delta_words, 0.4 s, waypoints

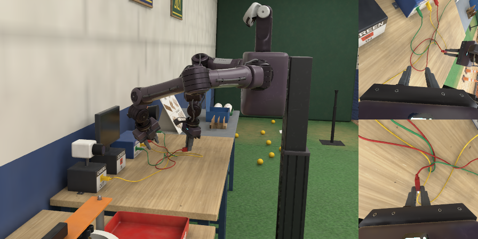R 56 494 1918, -11 97 20, -47 -23 85, 11. L -111 424 1704, 24 77 59, 74 -54 40, 36. Base. Camera 558, 0 18 98, 100 -2 0

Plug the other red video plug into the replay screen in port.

R left 24 up 9 near 18 tipaway 7 ccw 25 tipleft 6 close 11 L right 3 down 2 away 5 tipaway 5 ccw 1 tipright 5 B500500500
